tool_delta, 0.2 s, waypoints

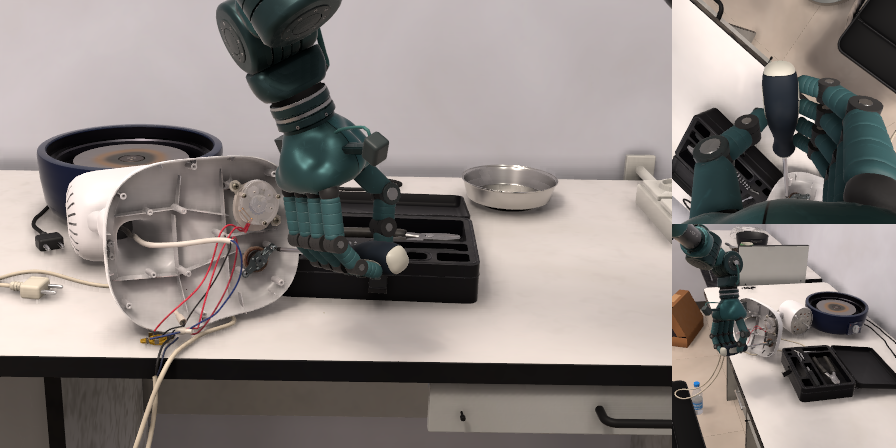R 36 377 1002, 40 92 1, -73 32 -60, 24, tips 0 -24 145, 35 18 146, 12 19 146, -12 18 146, -35 16 147. Camera 510, 1 33 94, 100 -2 0

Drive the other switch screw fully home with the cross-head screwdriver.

R499502501520500499485t500527489i500488496m500485494r500490497l500490496
